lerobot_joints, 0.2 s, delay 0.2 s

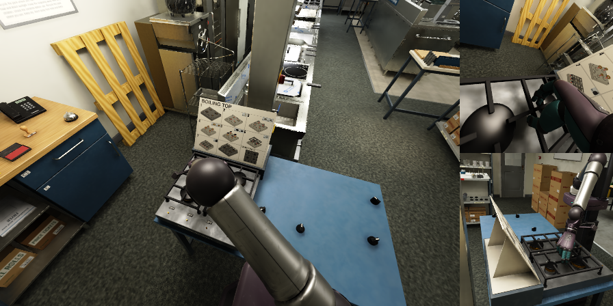R joints -67 63 -19 77 48 7 -27, 442 535 114, 0 0 -100, 71 70 0, 30, tips 15 24 124, 23 70 125, 8 68 125, -10 43 56, -22 42 51. Torso joints 822. Base. Camera 15 185 885, 62 23 -75, 35 -94 0
{"j1.pos": -66.6, "j2.pos": 63.2, "j3.pos": -18.8, "j4.pos": 76.9, "j5.pos": 47.6, "j6.pos": 7.4, "j7.pos": -26.8, "grip.pos": 31, "thumb_x.pos": 15.3, "thumb_y.pos": 23.7, "thumb_z.pos": 124.3, "index_x.pos": 23.3, "index_y.pos": 69.5, "index_z.pos": 125.1, "middle_x.pos": 7.7, "middle_y.pos": 68.0, "middle_z.pos": 125.2, "ring_x.pos": -10.0, "ring_y.pos": 42.8, "ring_z.pos": 56.2, "little_x.pos": -22.0, "little_y.pos": 41.8, "little_z.pos": 51.2, "t1.pos": 822.1, "forward.pos": 0.0, "left.pos": 0.0, "turn_left.pos": 0.0}

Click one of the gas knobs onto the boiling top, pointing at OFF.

{"j1.pos": -56.5, "j2.pos": 51.7, "j3.pos": -8.7, "j4.pos": 90.5, "j5.pos": 44.0, "j6.pos": 1.8, "j7.pos": -34.3, "grip.pos": 53, "thumb_x.pos": 15.3, "thumb_y.pos": 12.7, "thumb_z.pos": 124.3, "index_x.pos": 23.3, "index_y.pos": 79.0, "index_z.pos": 125.3, "middle_x.pos": 6.7, "middle_y.pos": 80.0, "middle_z.pos": 125.2, "ring_x.pos": -10.0, "ring_y.pos": 40.6, "ring_z.pos": 60.6, "little_x.pos": -20.8, "little_y.pos": 38.8, "little_z.pos": 56.7, "t1.pos": 821.9, "forward.pos": 0.0, "left.pos": 0.2, "turn_left.pos": 0.0}
